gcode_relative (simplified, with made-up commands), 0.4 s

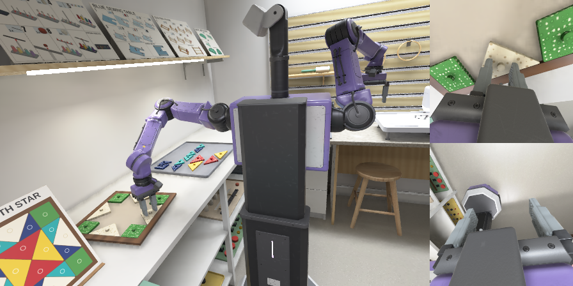R 474 -346 323, 0 0 -100, 0 -100 0, 94. L -211 478 35, 0 0 -100, 92 -39 0, 32. Base. Camera -834 -142 564, 86 41 -32, 40 -91 -11

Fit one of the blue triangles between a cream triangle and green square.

T2 G91 G1 X48.9 Y28.0 Z25.5 A0.1 B0.1 C6.5 S31.7
